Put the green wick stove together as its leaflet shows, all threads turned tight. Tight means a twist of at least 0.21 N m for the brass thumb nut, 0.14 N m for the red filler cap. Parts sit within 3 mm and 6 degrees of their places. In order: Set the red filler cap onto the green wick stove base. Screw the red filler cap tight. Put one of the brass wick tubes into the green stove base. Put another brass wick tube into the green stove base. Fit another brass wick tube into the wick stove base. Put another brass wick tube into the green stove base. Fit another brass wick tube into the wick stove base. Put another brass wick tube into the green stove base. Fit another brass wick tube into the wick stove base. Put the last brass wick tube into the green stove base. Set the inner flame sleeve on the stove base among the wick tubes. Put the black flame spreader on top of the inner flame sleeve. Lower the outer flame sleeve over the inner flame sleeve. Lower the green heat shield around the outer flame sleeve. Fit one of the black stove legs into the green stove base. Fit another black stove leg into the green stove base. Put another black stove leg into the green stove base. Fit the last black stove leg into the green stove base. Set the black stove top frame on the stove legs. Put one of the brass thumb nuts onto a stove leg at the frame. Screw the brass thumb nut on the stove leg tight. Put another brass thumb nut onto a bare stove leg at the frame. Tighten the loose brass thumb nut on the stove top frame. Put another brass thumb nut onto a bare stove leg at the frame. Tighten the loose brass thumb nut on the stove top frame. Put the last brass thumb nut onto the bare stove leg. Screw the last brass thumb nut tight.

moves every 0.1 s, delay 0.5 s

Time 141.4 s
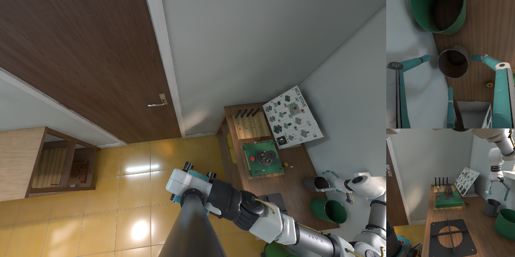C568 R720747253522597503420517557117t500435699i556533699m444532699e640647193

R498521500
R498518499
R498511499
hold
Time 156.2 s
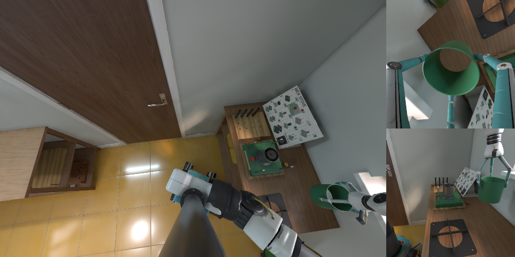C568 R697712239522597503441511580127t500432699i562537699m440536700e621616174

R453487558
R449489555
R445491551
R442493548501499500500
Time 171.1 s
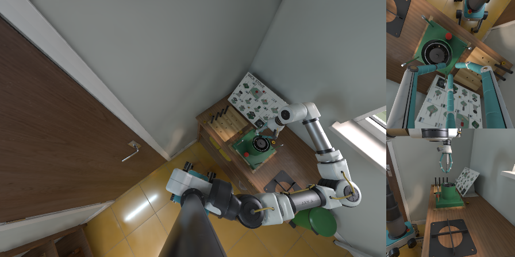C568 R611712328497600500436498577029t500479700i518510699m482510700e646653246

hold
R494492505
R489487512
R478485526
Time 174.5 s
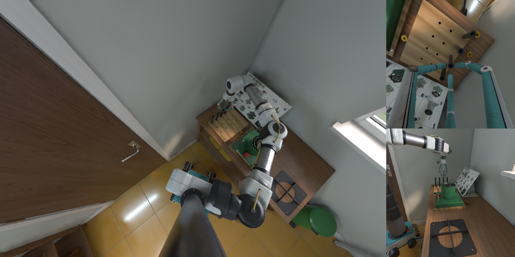C568 R563742392500600500435500576029t500479700i518510699m482510700e600663311

hold
Rt500503500i498499500m503499500
Rt500508500i493496500m508496500
Rt500501499i498499499m502499499
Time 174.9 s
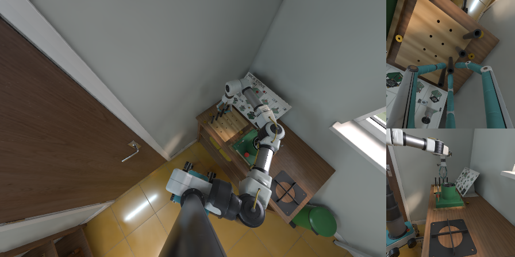C568 R562750391500600500435500576029t500479700i518510699m482510700e599666310

Rt500505498i493496497m508496497
Rt500502500i498499500m502499500
Rm502499501
Rt500499500m501499500
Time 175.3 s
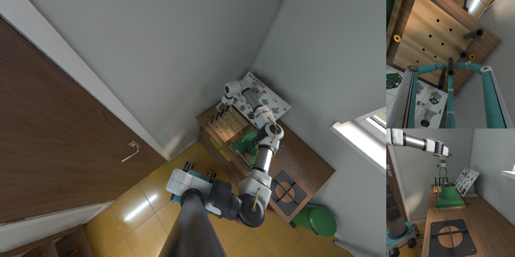C568 R562752391500600500435500576028t500480699i518510699m482510700e599667310

Rt500503498i494496497m507496497
Rt500507497i489494495m511493495
Rt500508497i489494495m511494495
R498497499
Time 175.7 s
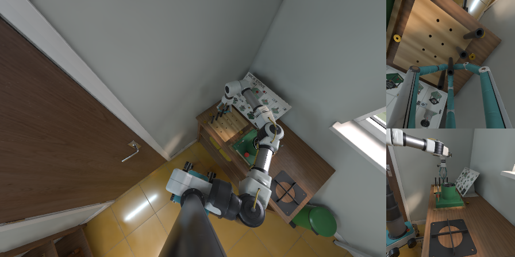C568 R562752391500600500435500576015t500486699i513507699m488507699e599667310

R498489499
R499477500
R499461500m511496496
R500447498
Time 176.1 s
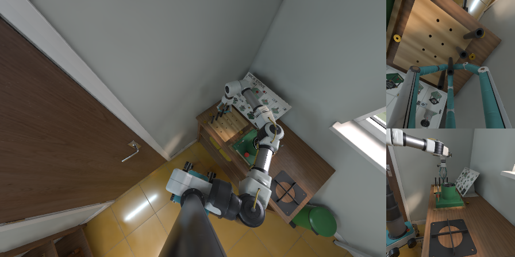C568 R562752391500600500435500576013t500486698i511506698m489505698e599667310

R503437495
R509433490
R518435484
R527440477
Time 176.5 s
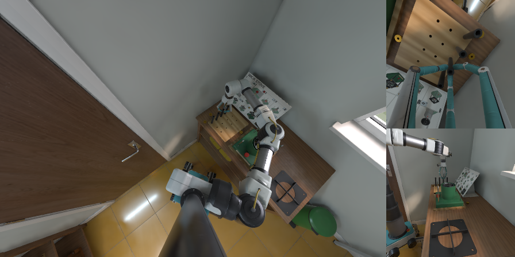C568 R562749391500600500435500576012t500487698i511506698m490505698e599666310

R535448470499499500500
R540454465
R545462461
R547467459
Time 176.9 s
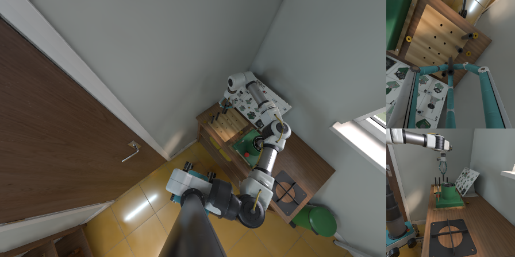C568 R564731390500600500435500576012t500487698i512506698m490505698e603657309

R549473458
R551476457500499500500
R551480456
R552484455
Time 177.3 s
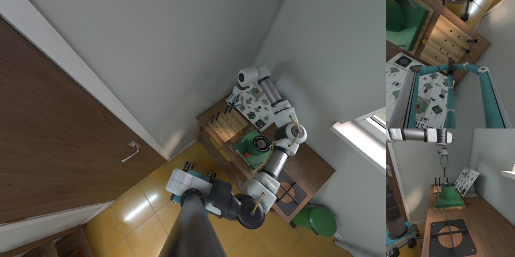C568 R576712381500600500435500576012t500487698i512506698m490505698e617648299

R552486455
R553488456
R553489455499499500500
R553491455
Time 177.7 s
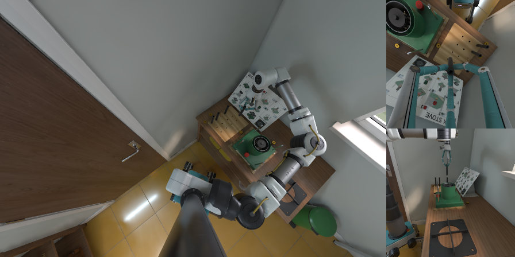C568 R590705370500600500434500575012t500487698i512506698m490505698e626645289

R553493455e520499447
R553494455
R553495454
R553497454499499499500
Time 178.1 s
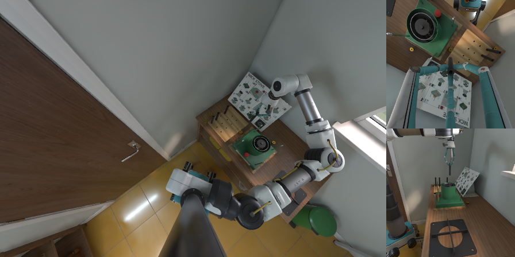C568 R607700356500600501434499575012t500487698i512506698m490505698e637645273

R553498454
R553498455
R551499457
R547501460
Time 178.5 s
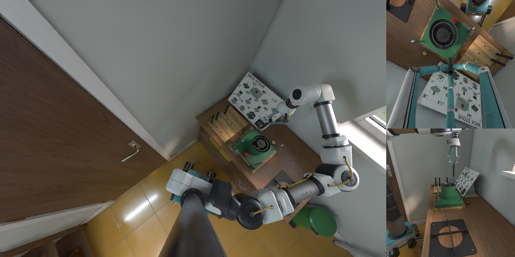C568 R627699341499600500433499574012t500487698i512506698m490505698e645646253

R535506470
R522510480
R510509490
hold
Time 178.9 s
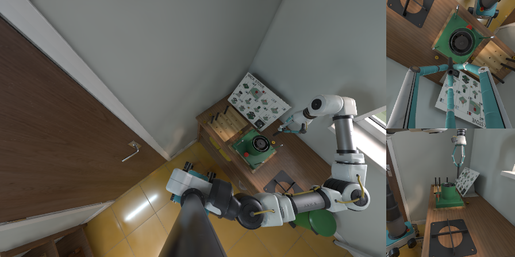C568 R642699329500600500433500574012t500487698i512506698m490505698e647647242

hold
hold
hold
R496502496
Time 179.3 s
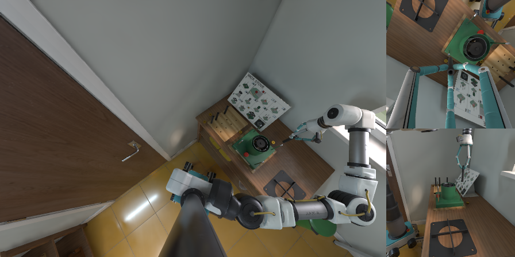C568 R655701319500600500433500574012t500487698i512506698m490505698e647648232

R494506493
R494510493
R495512495
R497513498i489495496m511497496
R498515499
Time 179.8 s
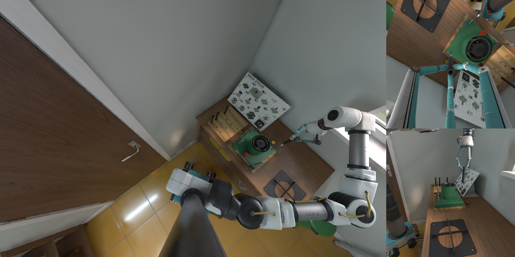C568 R656702318500600499433500574012t500487698i512506698m490505698e647648231

R499520499
R499527499
R499538499501499500500
R499547500
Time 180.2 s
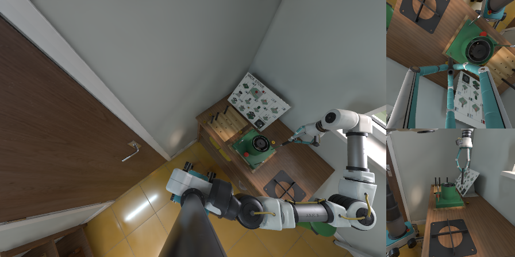C568 R655705316500600500433500574012t500487698i512506698m490505698e648649229

R498554499
R498556499
R498553499
R499547499
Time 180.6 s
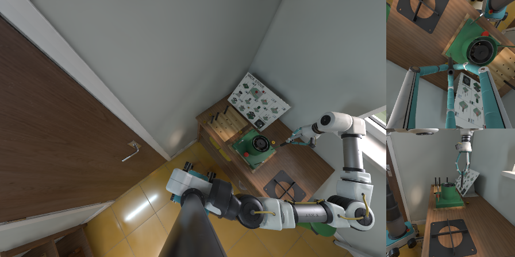C568 R655712316500600499433500574012t500487697i512507698m490506698e648651228

R499536499
R498525499
R498514499
hold
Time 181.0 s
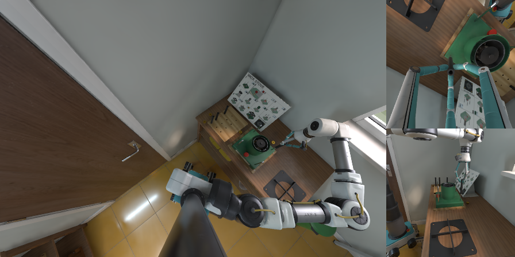C568 R655731316500600500432500573012t500487697i512507698m490506698e647656227

hold
hold
hold
Rt500503499i494497498m505498498
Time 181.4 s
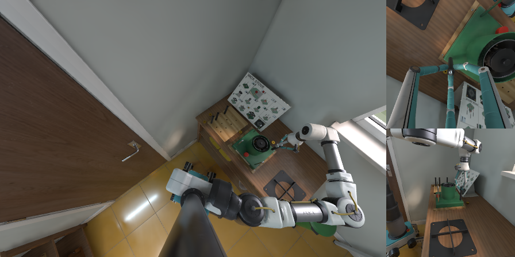C568 R655742316500600500432500573012t500487697i512507698m490506698e647658227

Rt500501500i500500501m501500500
Rt500499500i501500500m499500500
Rt500498500i501501500m499501500
Rt500498500i502501500m498501500
Rt500498500i501501500
Ri502501500m497502500
Rt500498501i502501500m496502500
R499493500t500497502i503501501m496502501
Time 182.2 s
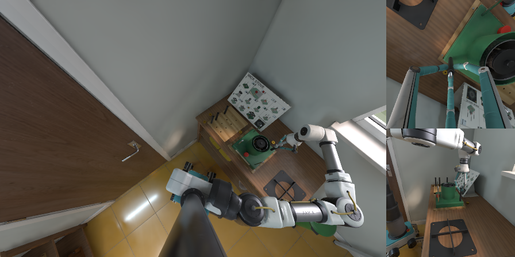C568 R655744316500600500432500573015t500486698i513507699m489507698e647659227

R499484500t500497501i502501501
R498469501m498501501
R495454503t500499500i501501500e501486501
R487447510e501485510
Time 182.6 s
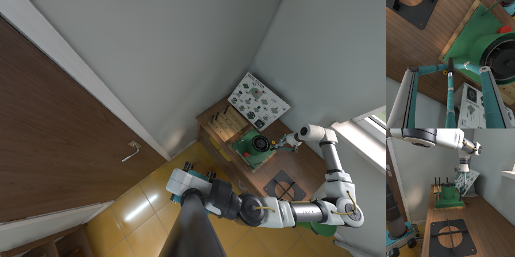C568 R655744316500600500432500573021t500483698i515509699m486508698e647659227

R477447521e501487521
R466458533
R458472542499501500500
R452485547
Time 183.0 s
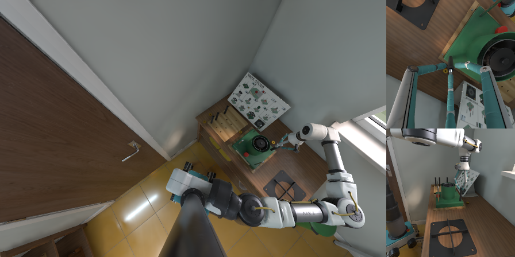C568 R655736316500600500432500573027t500480699i517510700m482510700e647657227

R450493550
R449498550
R449499550
R449500550
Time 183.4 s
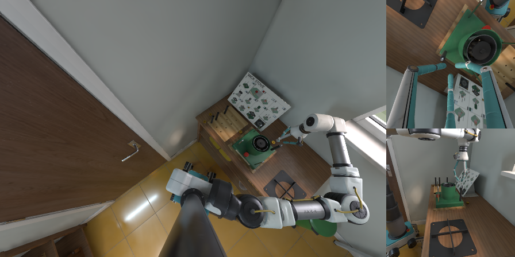C568 R648722323500600500432500573028t500480699i518510700m482510700e647653232

R449501550
R449502550
R449503550
R449503550
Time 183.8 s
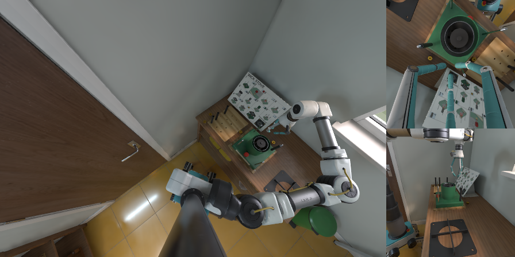C568 R631720340500600499433501574028t500480699i518510700m482510700e644653253

R449504550
R449505550
R449507550
R450508550
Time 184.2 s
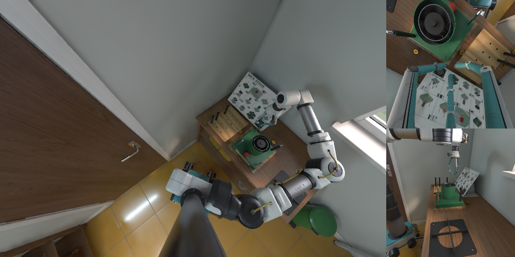C568 R617721354500600499433501574028t500480699i518510700m482510700e640653266

R450510549
R451513549
R451517548
R454523545
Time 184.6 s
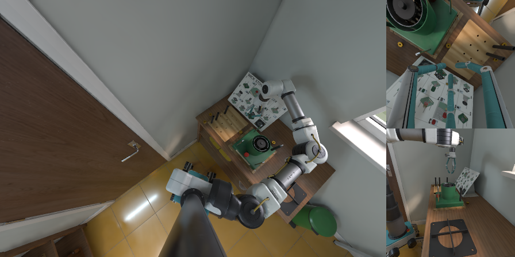C568 R600723372500600499433501574028t500480699i518510700m482510700e627654288

R459530540
R468533530
R480532518
R489523509
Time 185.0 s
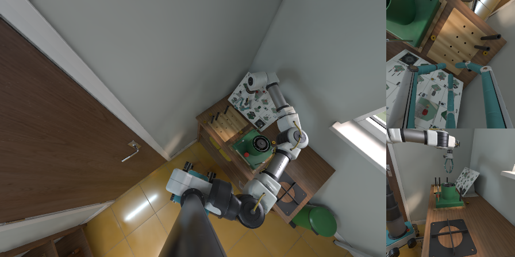C568 R584727388500600499433501574028t500480699i518510700m482510700e611656303

R496514502
R498505500501501500500
hold
hold
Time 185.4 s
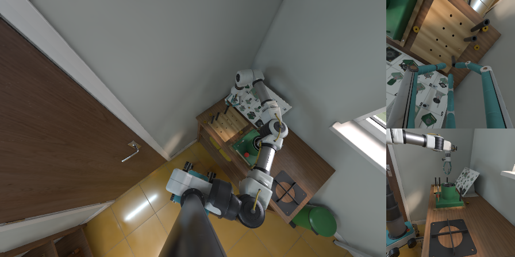C568 R574736398500600499433501574028t500480699i518510700m482510700e599659311

hold
R498506499
R498514499
R497521498
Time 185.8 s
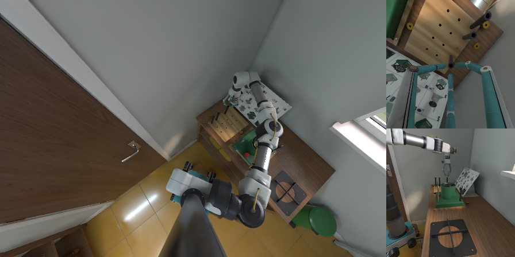C568 R573741399500600500433500574028t500480699i518510700m482510700e596662313

R497524498
R498522498
R499519499
R499512499
hold
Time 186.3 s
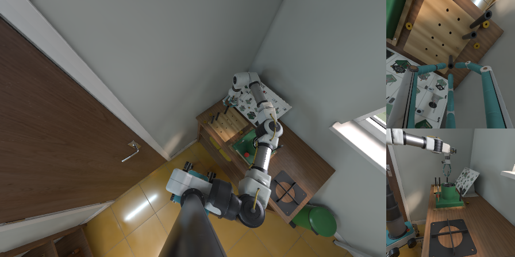C568 R573742399500600500433500574028t500480699i518510700m482510700e596663313

hold
Rt500502500i497498500m503498500
Rt500508500i492496500m508496500
Rt500501500i498499500m502499500
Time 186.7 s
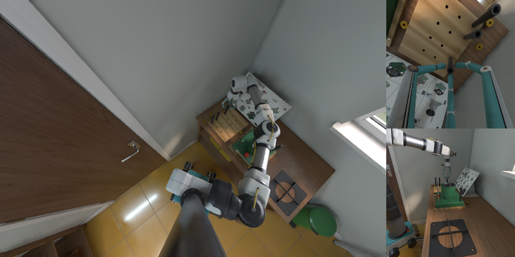C568 R572750399500600500433500574028t500480699i518510700m482510700e594667313

Rt500505498i493496497m507496497
Rt500510497i488493495m512493495
Rt500512497i486492495m514492495
R498497499
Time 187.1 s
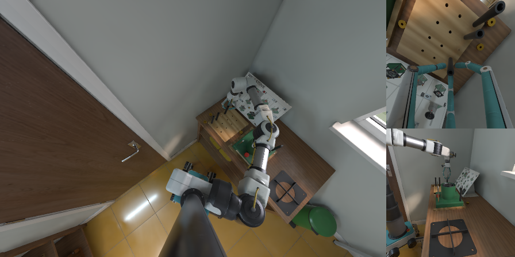C568 R572752399500600500433500574027t500480699i517510700m483510700e594668313

R498489499i486492495
R499477500
R499460500
R499447498
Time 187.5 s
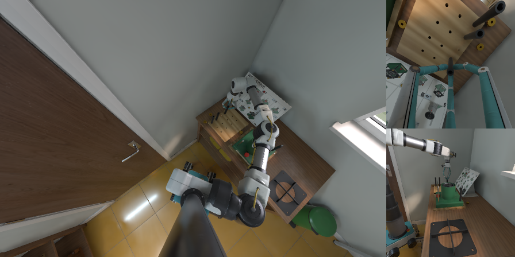C568 R572752399500600500433500574013t500486698i511507698m489506698e594668313

R501437493
R503433486500499500500
R509435475
R512440465i487491495m513494495
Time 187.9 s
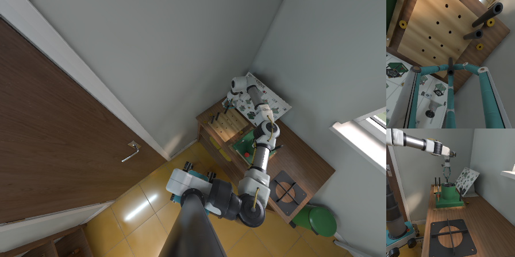C568 R572748399500600500433500574012t500487698i511507699m489506698e595665313

R516448455
R519454449
R522462444499499500500
R523468440
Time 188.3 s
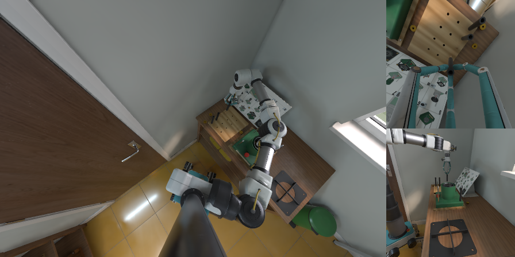C568 R573729397500600500433500574012t500487698i511507699m489506698e601655310

R523473438
R524477436499499500500
R524481435m513495495
R524483435
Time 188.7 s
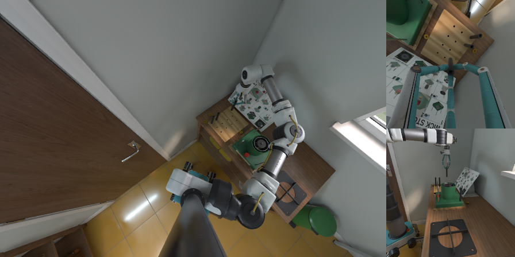C568 R579712384500600501433499574012t500487698i511507699m490506698e616649300

R524485434499499500500
R524488434
R525490434499499500500
R525492434
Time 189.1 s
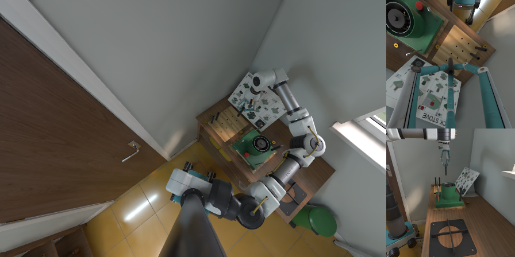C568 R586705367500600501432499573012t500487698i511507699m490506698e627647289

R525493434499499500500i485492494
R525494433
R525495433499499500500
R525496433
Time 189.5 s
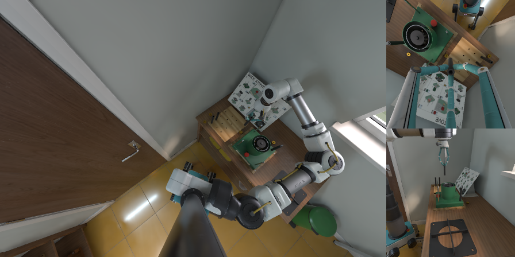C568 R595700347500600501431499573012t500487698i511506699m490507698e638647271

R524498433
R524499434499499500500
R523500437
R521502441
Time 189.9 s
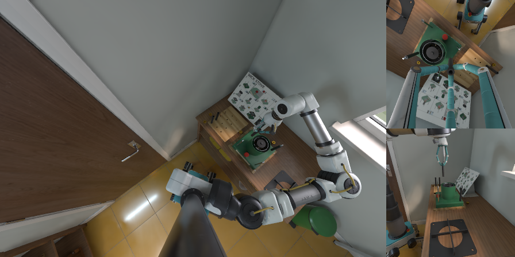C568 R604698323500600501430499572012t500487698i511507699m490507698e647648245

R516506456
R510510471
hold
R501505495
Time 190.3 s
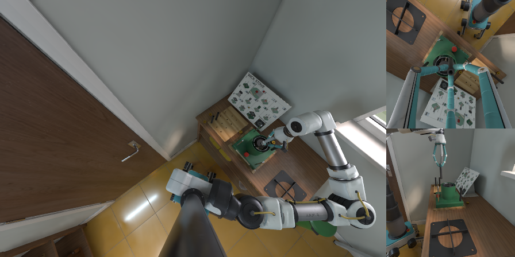C568 R613698303500600501430500571012t500487698i511507699m490507698e648649221

hold
hold
hold
R498502495499500501500
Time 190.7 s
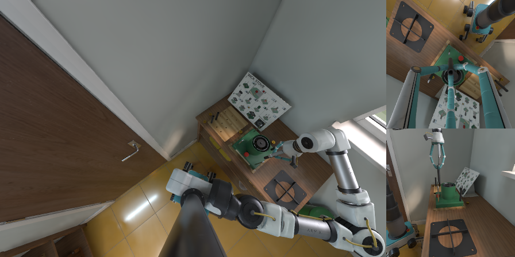C568 R618700289500600500430500571012t500487698i511507699m490507698e645649208

R497506492498500502500
R497510492
R497512495
R498514498
R498515499
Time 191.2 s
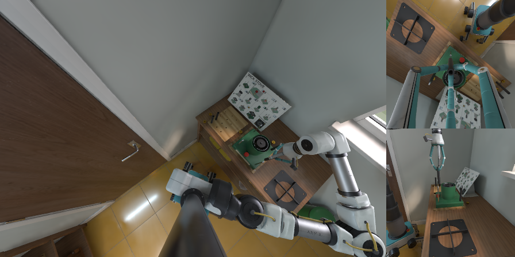C568 R619701289500600500429500571012t500487698i511507699m490507698e645649207

R498520500
R498527500
R499538499i485493494m513495496
R499547499
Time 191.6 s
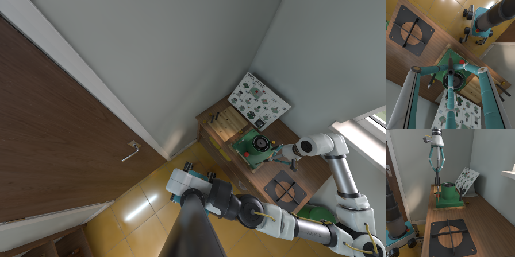C568 R618704287498600498430500571012t500487698i511507699m490507698e645650205

R499554499
R498557499
R498553499
R498547500
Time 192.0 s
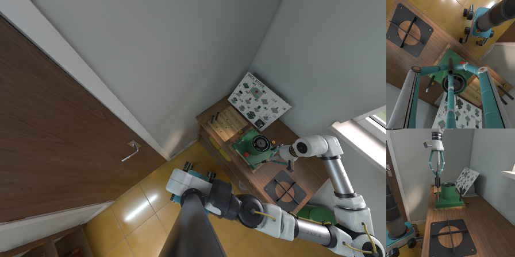C568 R618712287498600498429500571012t500487698i511507699m490507698e644651204

R498536500
R498526499
R498514499
hold
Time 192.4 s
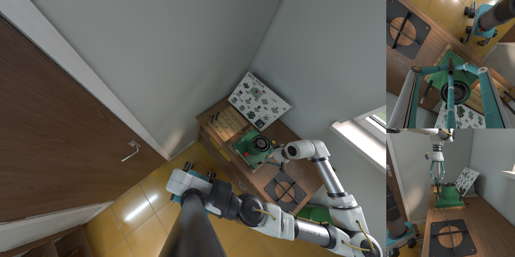C568 R619729286498600498430500571012t500488698i511508699m490507699e644653203

hold
hold
Rt500506499i489494496m510496497
Rt500502500i496498499m503499499
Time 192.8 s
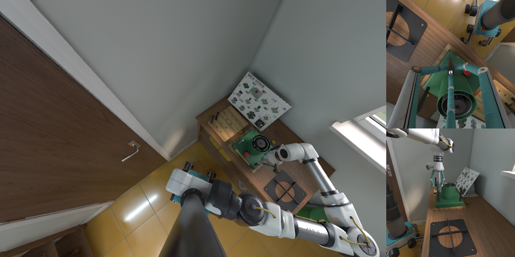C568 R618740286498600498429500571012t500488698i511508699m490507699e644654204

Rt500499500i501500500m499500500
Rt500499499i501501500m499501500
Rt500498500i501501500m499501500
Rt500498500i502501500m498501500
Rt500496500i503502500m497502500
Ri503501500m496502500
Rt500497500i503501500
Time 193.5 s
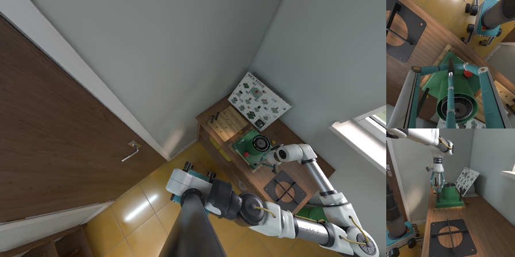C568 R618742286498600498429500571016t500486699i512508699m488508699e645654204

Rt500498501i502500500m498501500
R499497500t500498501
R499489500m499500500
R498478500t500499500i501500500m499500500
R497462502500498500500
